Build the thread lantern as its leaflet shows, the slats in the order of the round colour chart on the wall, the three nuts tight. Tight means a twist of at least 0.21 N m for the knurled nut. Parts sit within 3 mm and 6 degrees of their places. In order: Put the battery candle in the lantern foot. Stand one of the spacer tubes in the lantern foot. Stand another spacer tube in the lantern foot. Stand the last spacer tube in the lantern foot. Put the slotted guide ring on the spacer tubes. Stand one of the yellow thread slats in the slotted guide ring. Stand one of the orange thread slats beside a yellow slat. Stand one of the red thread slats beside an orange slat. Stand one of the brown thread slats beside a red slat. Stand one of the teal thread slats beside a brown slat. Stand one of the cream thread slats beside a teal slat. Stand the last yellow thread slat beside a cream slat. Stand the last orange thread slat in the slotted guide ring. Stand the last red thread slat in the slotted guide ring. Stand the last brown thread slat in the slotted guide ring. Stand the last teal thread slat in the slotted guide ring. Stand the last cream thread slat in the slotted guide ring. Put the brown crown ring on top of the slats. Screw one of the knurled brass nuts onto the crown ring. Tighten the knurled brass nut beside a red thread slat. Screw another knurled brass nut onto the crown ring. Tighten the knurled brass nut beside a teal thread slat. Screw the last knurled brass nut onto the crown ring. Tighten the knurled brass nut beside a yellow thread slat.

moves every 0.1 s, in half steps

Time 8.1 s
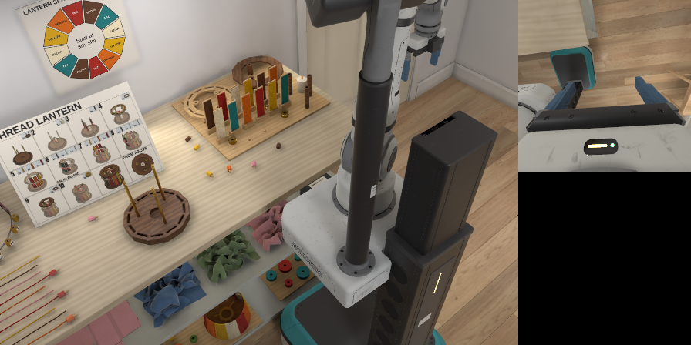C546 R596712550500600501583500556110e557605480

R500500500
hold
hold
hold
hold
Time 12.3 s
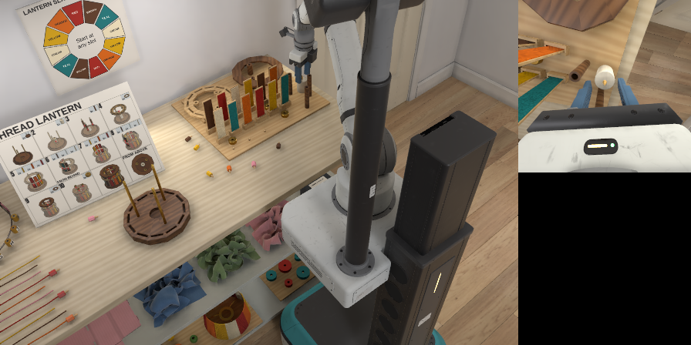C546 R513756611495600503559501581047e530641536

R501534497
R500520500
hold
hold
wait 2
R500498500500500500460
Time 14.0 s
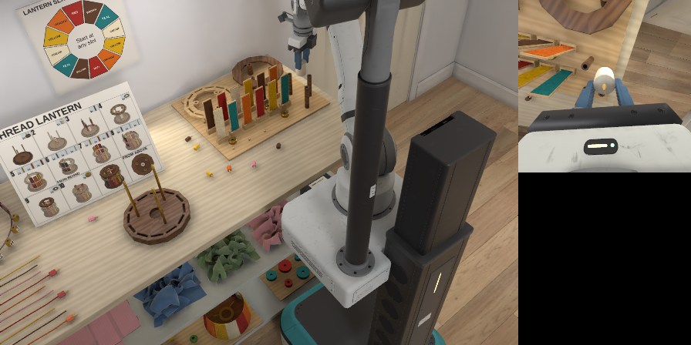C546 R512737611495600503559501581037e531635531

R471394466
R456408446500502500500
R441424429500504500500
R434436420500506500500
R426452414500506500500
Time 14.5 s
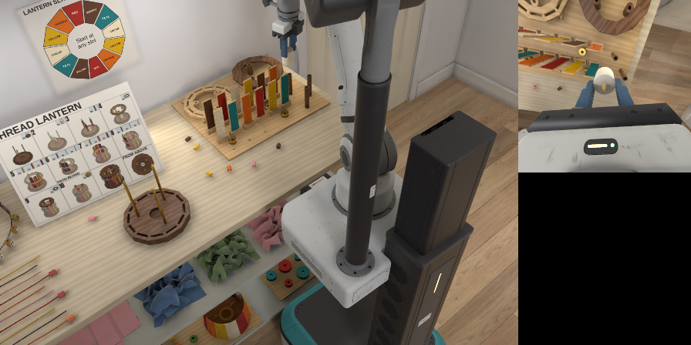C546 R499717595496600504561500579037e528621514

R425462411498506501500
R424470409498506501500
R424474409498506501500
R423480407
R423484407498504501500
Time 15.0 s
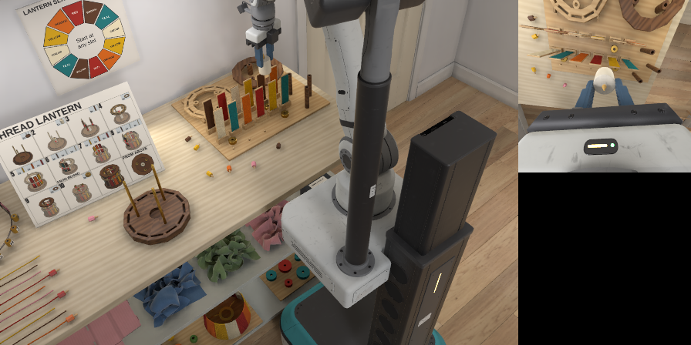C546 R480710572495600504565500576037e524613498

R423488407500506500500
R423490407500506500500
R422492405498504501500
R420494406498504501500
R420498406498506501500
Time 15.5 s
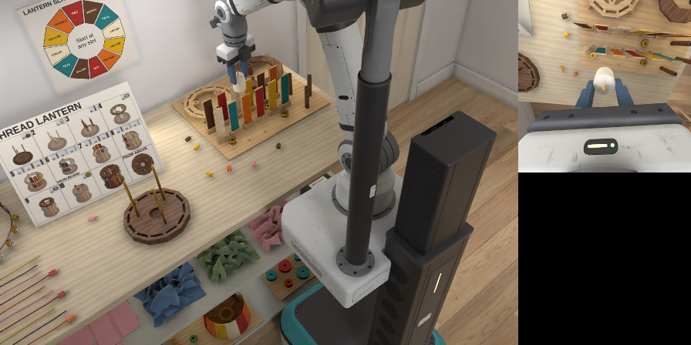C546 R461708548496600504568500573037e520609486

R420498406
R422498405499504503500
R423500407499504503500
R421500408498506501500
R418500407500506500500
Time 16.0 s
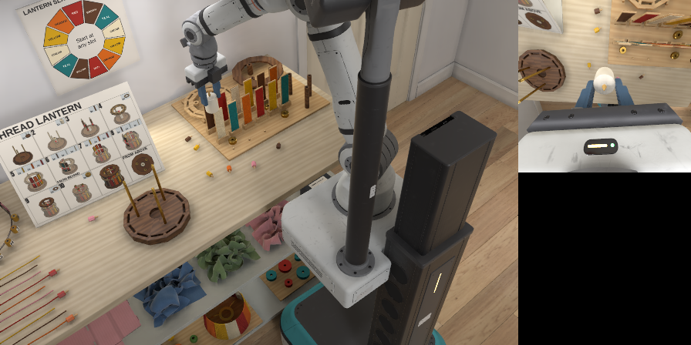C546 R441708525496600503572501570037e515609478

R420500406
R422500405498504501500
R423500407498504501500
R421500408498506501500
R420500406
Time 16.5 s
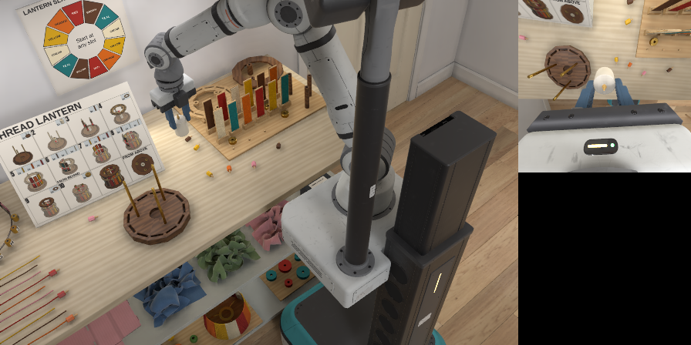C546 R421708501496600504575501567037e505611472

R420500406499504503500
R420502406
R421504408498504501500
R424512409
R430520417
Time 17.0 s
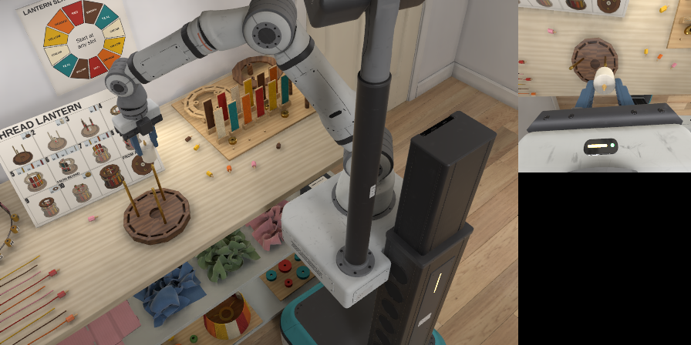C546 R402710478496600503576501565037e492617466

R452528442
R475530470
R492520493
hold
hold
R502498499
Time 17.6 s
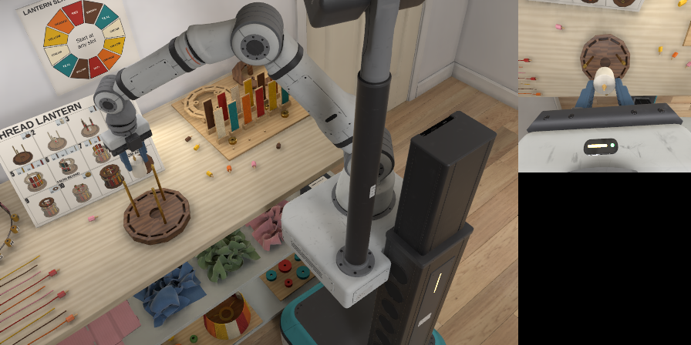C546 R397715472496600503576502565037e485622463

hold
hold
R503512496
R505530493
R505562493
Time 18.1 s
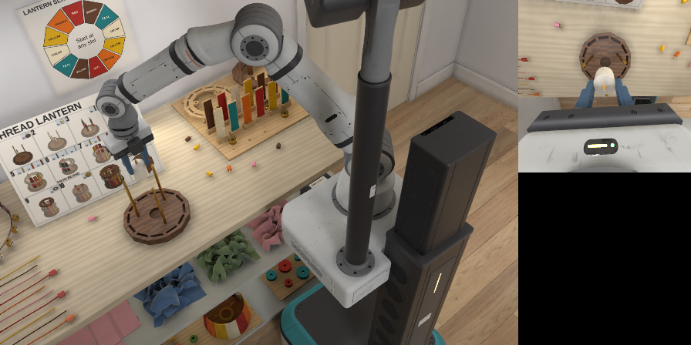C546 R398718471496600503576502565037e485622463

R503586496
R500602500
R500604500
R502604499
R502598499
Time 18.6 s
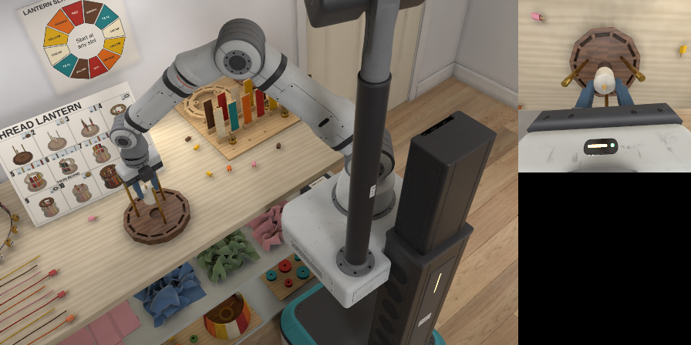C546 R398744471496600503576501565037e476629464

R500576500
R500552500
R500524500
R500508500
hold
hold
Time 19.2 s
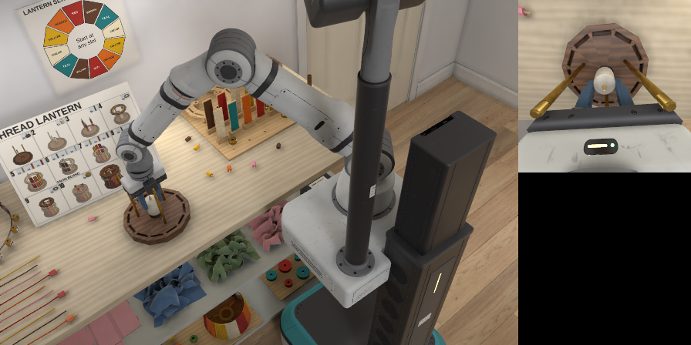C546 R398753471496600503576501565037e471635464

R500506500
R500512500
R501520502
R501522502
R500522500
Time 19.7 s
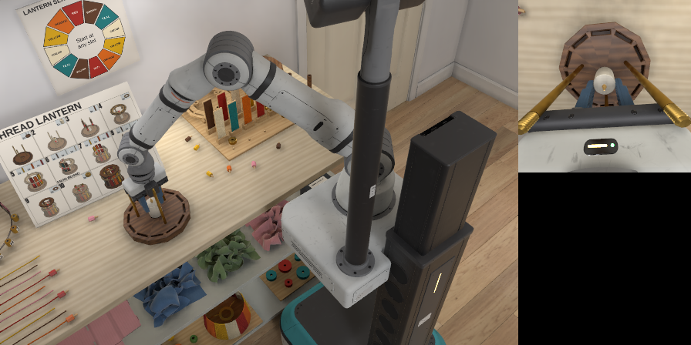C546 R398757471496600503576501565037e469636464

R500520500
R500514500
hold
hold
R500506500500500500514
R500506500500500500510
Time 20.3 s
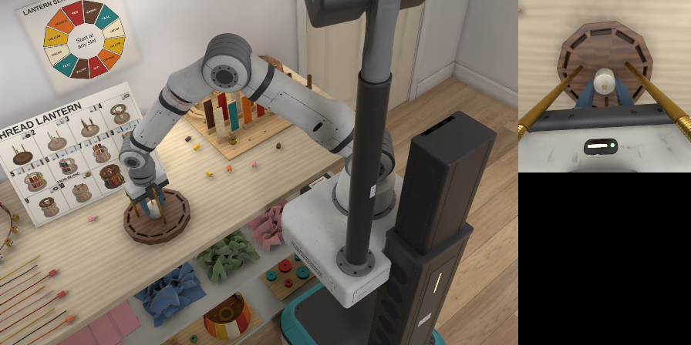C546 R398759471495600503576502565037e468637464

hold
hold
hold
hold
R500490500
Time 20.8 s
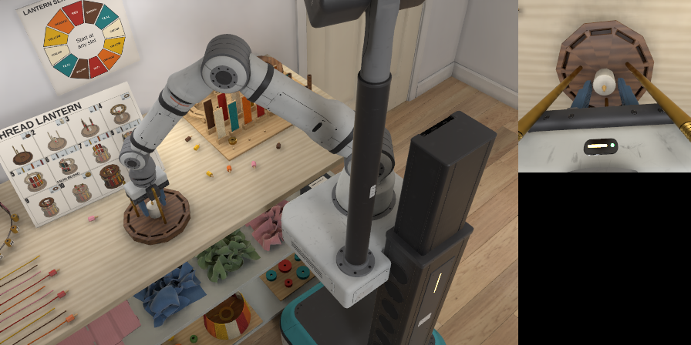C546 R398760471496600503576501565047e468638464

R500476500
R500448500
R500420500
R501396502
R504390503
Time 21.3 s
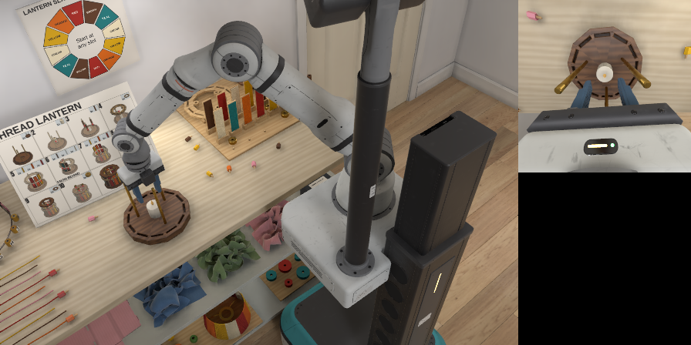C546 R398742471495600503576502565047e474631464

R515396515
R536410535
R557430558
R573448571
R577464575499502498500
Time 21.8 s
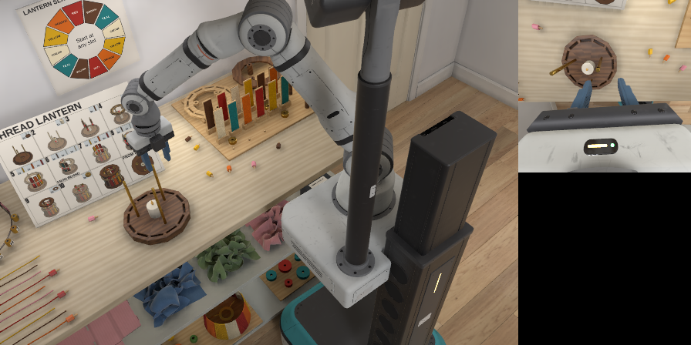C546 R410724483495600503576502565047e490619467

R581474578
R582482579499502498500
R584488580
R584492580501502497500
R583494581501502497500
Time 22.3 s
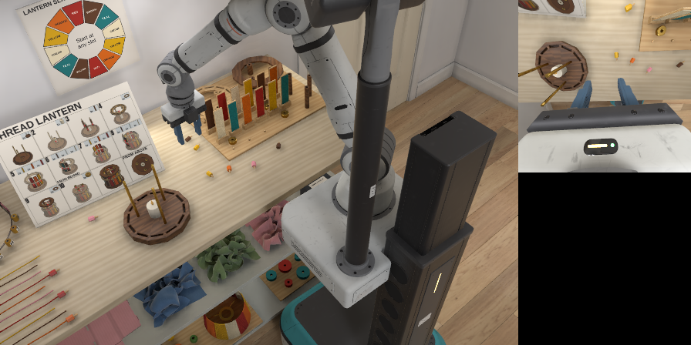C546 R430720503496600502577502563047e504612473

R583496581
R583498583499502498500
R585498582
R584500580
R582500579
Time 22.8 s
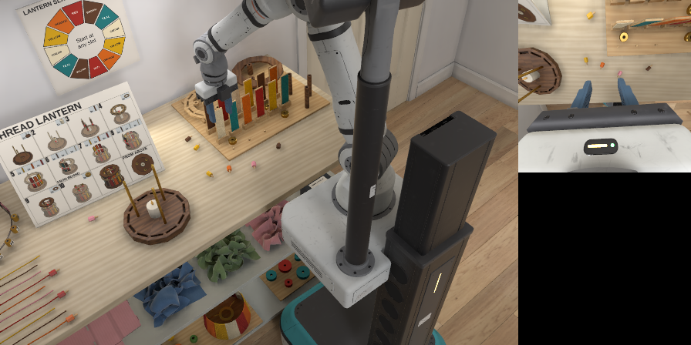C546 R451720524496600501578502563047e515609478

R583500581501502497500
R583500581
R583500581
R583500581499502498500
R583502583
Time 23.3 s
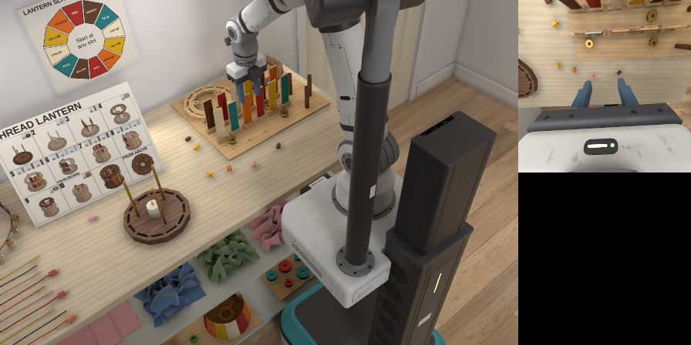C546 R472720544497600501579502561047e522608484

R582506584
R583508581
R583510581501502497500
R583512581
R583518581
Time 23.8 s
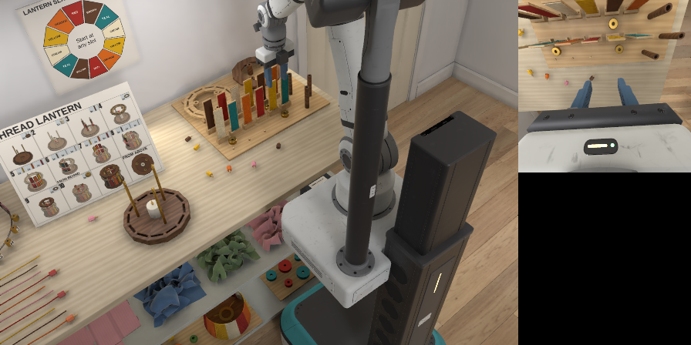C546 R492722564498600501580501561047e526611494

R581522582499502498500
R579530579
R578540577
R570554570
R559568557
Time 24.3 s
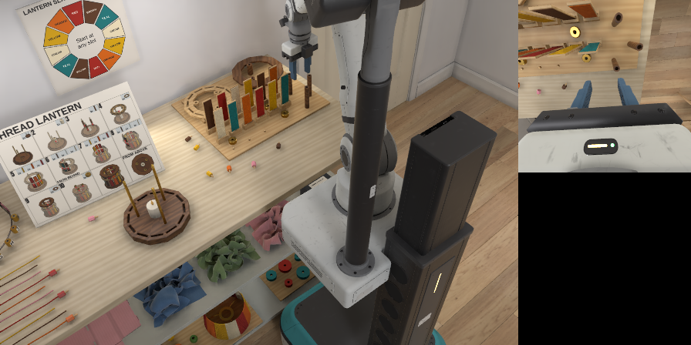C546 R511732583498600500580501560047e531617509

R539570541
R519558519
R505536506
R500516500
R500504500
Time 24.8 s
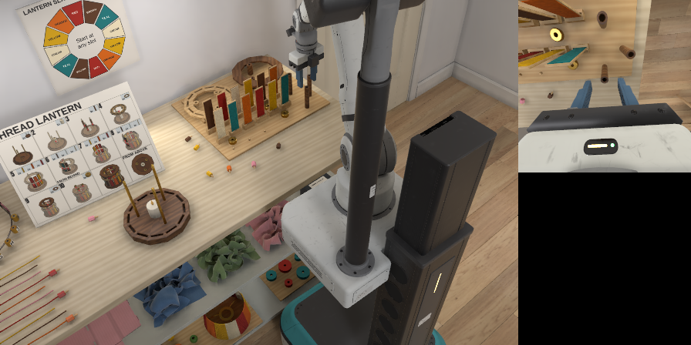C546 R515742587499600500580501560047e531623518

hold
hold
R499516498502502499483
R499532498
R499542498499500498500
R500538500
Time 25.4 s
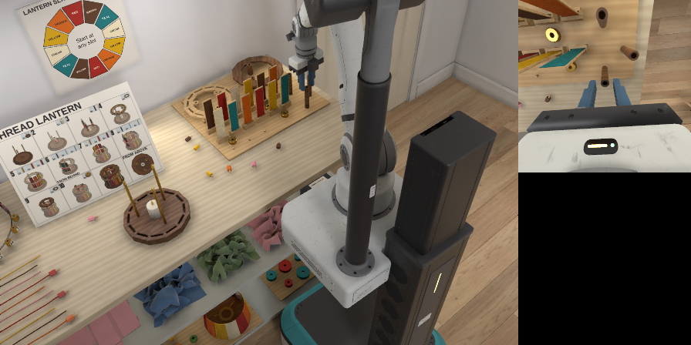C546 R515748587500600501580500559030e531625520

R500522500500500500500
R500508500
hold
hold
hold
R502500499500500500470
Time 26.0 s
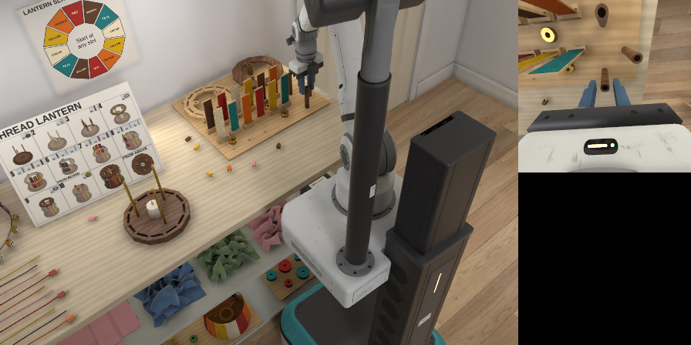C546 R515750587500600501581500559030e530627522

hold
hold
hold
hold
hold
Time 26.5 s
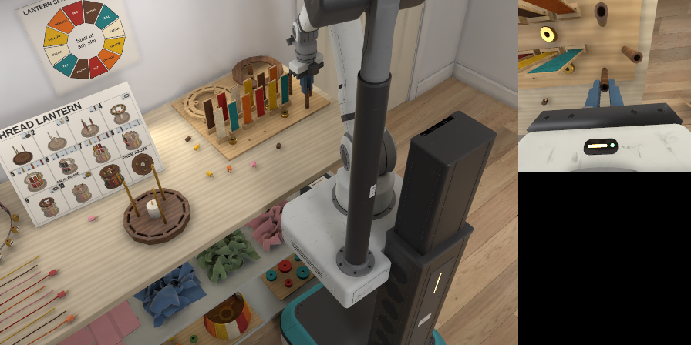C546 R515751587500600501581500559015e530627522

R500490500
R500474500
R500446500
R500416500
R496394497
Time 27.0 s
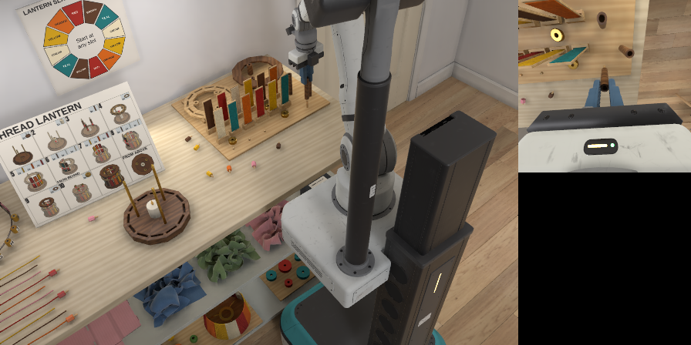C546 R515738587500600501580500559015e531623517

R491386491
R476390479
R458400463
R439416448
R428432436
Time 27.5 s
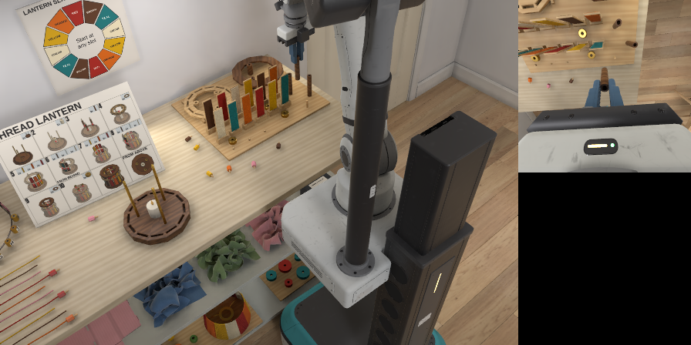C546 R506713578500600501580500559015e532613501

R421448430
R417458426
R416466424
R415474422
R413478423
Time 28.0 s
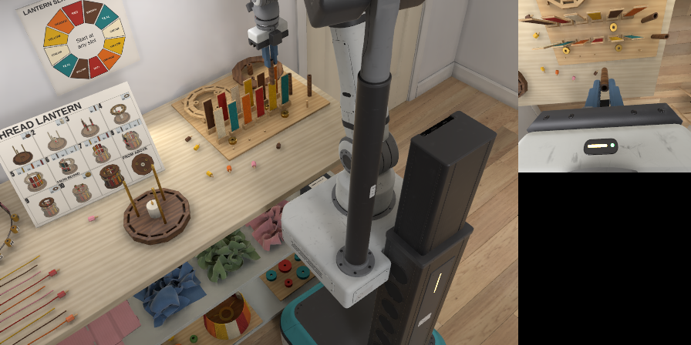C546 R485704560500600501580500559015e528608487

R412482422
R410486423
R411490420
R409492421500502500500
R409494421
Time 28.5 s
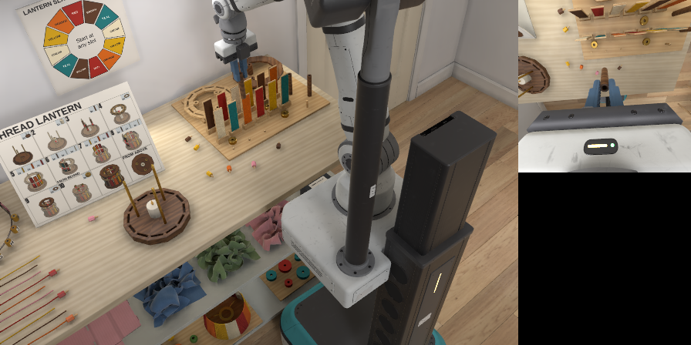C546 R463701540500600501581499559015e524607479

R410496423
R412500422
R409500421
R409500421499500503500
R409502421
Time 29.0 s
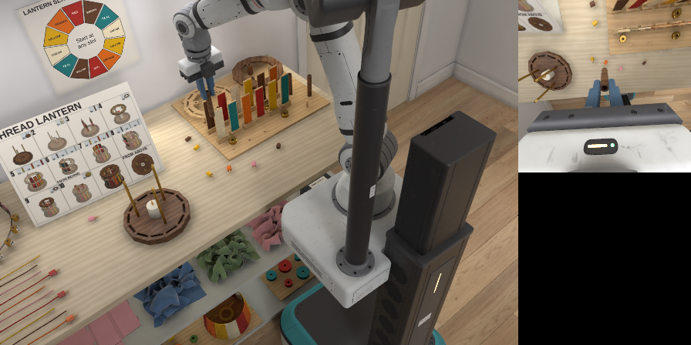C546 R441701520500600501581499559015e516608476

R412502422
R409500421
R409500421
R409500421
R412502422
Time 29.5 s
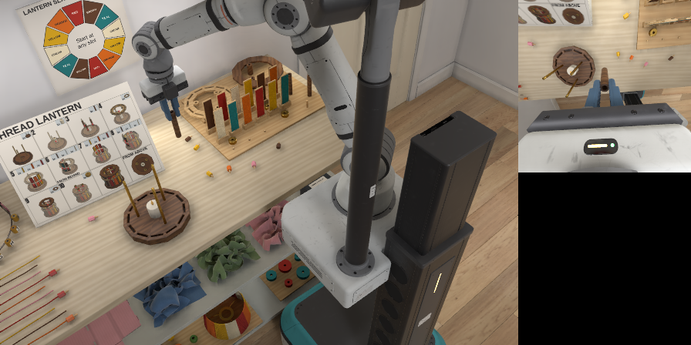C546 R418701500500600501581500559015e503612472

R412500422
R410500423
R409500421
R411504420
R412508422
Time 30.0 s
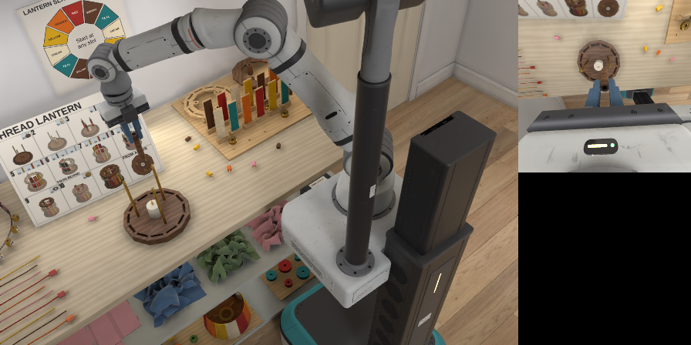C546 R396701480500600500581500559015e487621467

R417516426
R434526442
R461532464
R484524486
R496512497
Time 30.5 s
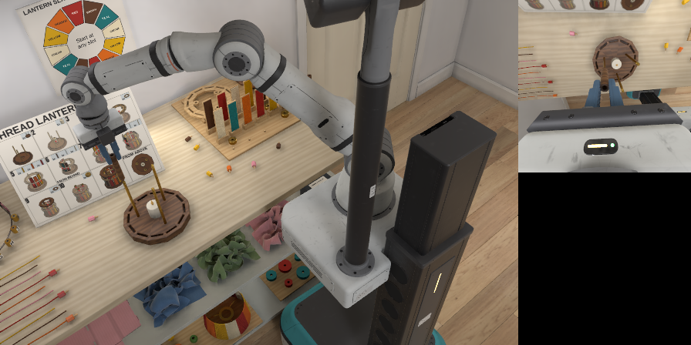C546 R384707469500600500581500559015e475630463

hold
hold
R500498500
R500500500
R501506497
R503514496
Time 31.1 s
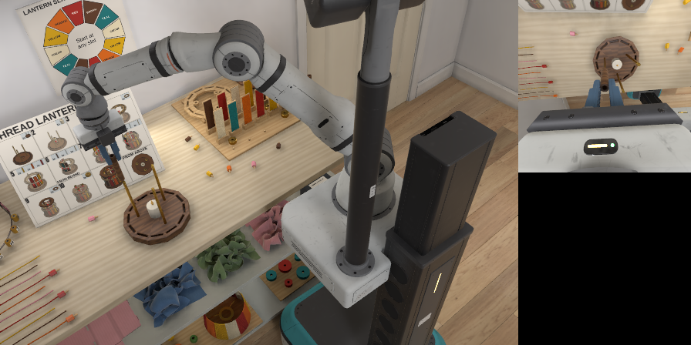C546 R384708469500600500581500559015e475630463

R503520496
R502526499
R502542499
R500564500
R500584500
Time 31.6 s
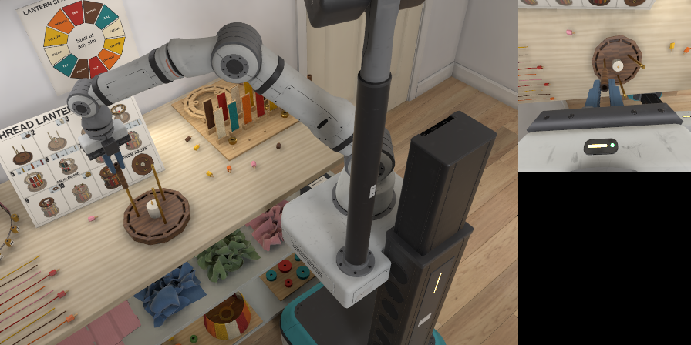C546 R385717469500600500581500559015e474632463

R500592500
R502596499
R499596498
R499588498
R501574497
